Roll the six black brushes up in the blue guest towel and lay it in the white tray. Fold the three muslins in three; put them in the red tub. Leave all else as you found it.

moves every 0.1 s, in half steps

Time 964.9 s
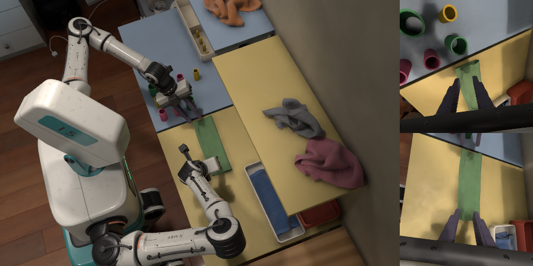C562 R476865410522587545592467519033e488770321 L459865460543588479590461519033e365785507

R506494502504526508503 L506494502515522497503
R506496502503526505500 L506496502514520499500
R504498501505522504500 L506498502513518498500
R504498501505518504500 L506498502510516498500
R504496501505518504500 L503498503511516499500
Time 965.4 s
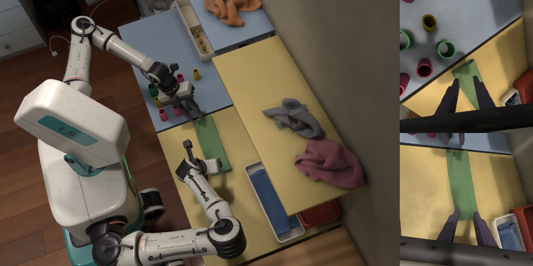C562 R477864411526586543596472498036e489773321 L461864461541589482591458498036e368784507

R506498502503520505500 L503498503511516499500
R504500501503522505500 L504498501513518498500
R506498500505522504500 L506498502513518498500
R506498502505520504500 L504500501511518499500
R506498502503520505500 L504500501510518498500
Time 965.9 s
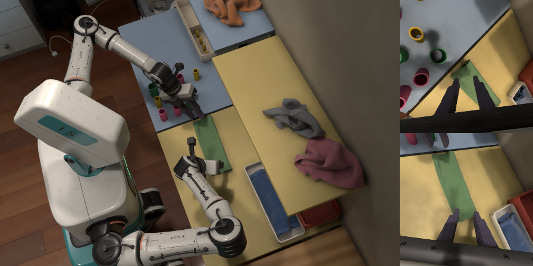C562 R479864411531586541595477478036e489775322 L462863462539591485588458478036e371783507

R504498501503520505500e500502506 L506500502510518498500
R504498501505520504500 L505498504511516499500e511492499
R507500501505522504500 L503498503513518498500
R507500501505526507500 L506500502515522497500
R507500501506532508503 L507502504518526497503
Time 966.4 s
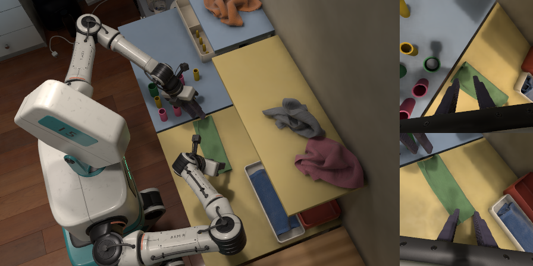C562 R480863411535586538589482459036e489778324 L463863462539591488582460459036e374782507

R507500501508532509500 L507500504520528498500
R507502501506532508500e501508511 L507500504520526498500
R507502501505532510500 L509502502518526497500
R506504502505530510500 L507504504518526497500
R506506500506528508500 L507504504517524499500
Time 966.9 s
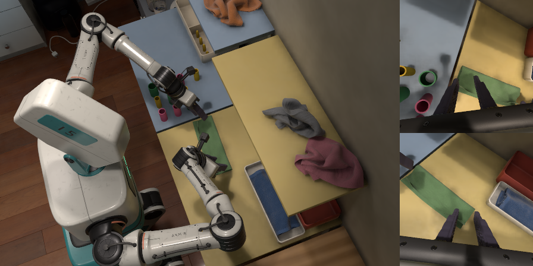C562 R482864412537587531574492433039e490781327 L465864463539592495567468433039e379780506

R506504500506528508500 L506504502515522497500
R506504502505528507500 L507504504515522497500
R504506501505526507500 L506506502515522497500
R506506500505524507500e499504507 L506506502515520497500
R506506500505524507500 L506506502514520499500
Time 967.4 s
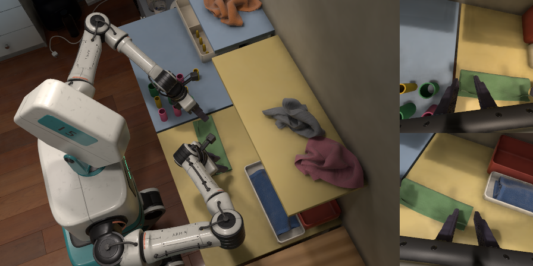C562 R484865412539589526553501415039e489784330 L467865464540591501549479416039e382779506

R504506501505522507500 L506506502514520499500
R503506500505520507500 L506504502513518498500
R503506500503520505500 L504504501511516499500e510492498
R502506501503518505500 L503506503510514498500
R504506501502516504500 L505506504510512498500
